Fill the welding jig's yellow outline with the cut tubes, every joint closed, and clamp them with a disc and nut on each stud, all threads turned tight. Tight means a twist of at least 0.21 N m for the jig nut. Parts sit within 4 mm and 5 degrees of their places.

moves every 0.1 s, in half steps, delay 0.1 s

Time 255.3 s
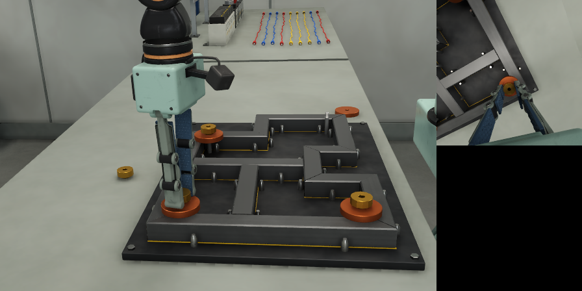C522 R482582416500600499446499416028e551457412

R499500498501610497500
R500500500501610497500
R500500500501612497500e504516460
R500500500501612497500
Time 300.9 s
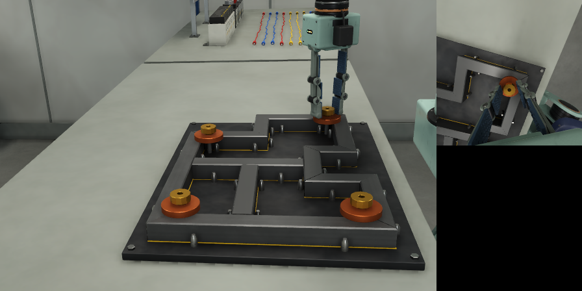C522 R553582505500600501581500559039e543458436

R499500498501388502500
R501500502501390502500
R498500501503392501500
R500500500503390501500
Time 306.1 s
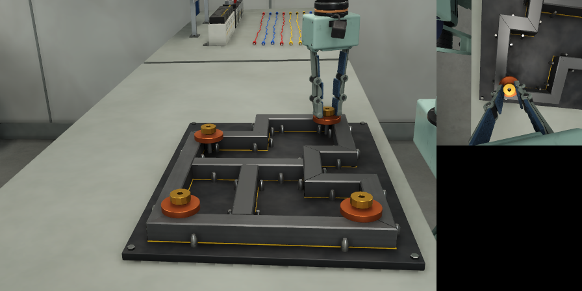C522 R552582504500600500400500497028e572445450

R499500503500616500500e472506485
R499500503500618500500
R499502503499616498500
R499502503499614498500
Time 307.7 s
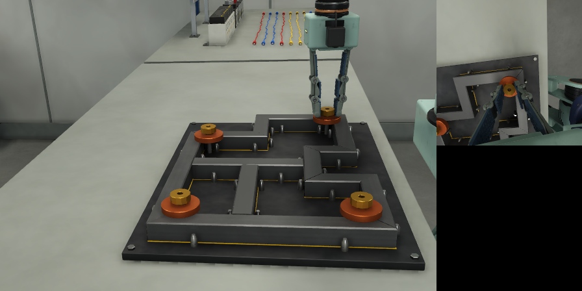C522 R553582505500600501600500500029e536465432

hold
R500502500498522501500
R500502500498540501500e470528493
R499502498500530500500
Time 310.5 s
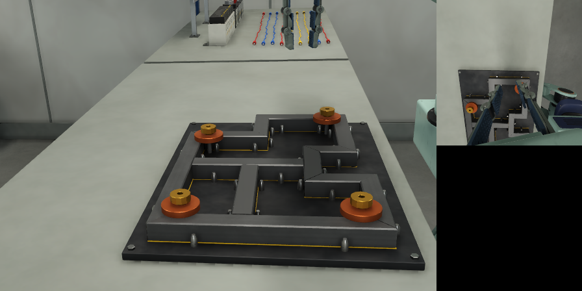C522 R541550522500600501599500516038e532468434

hold
hold
hold
hold
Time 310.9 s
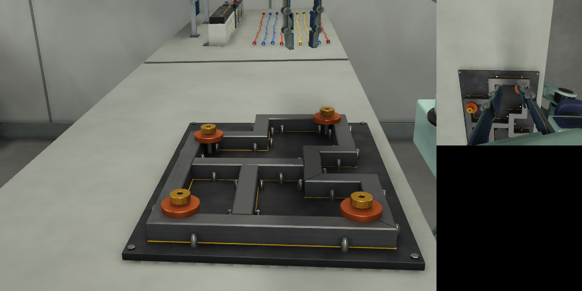C522 R541550522500600501599500516038e532468434

done
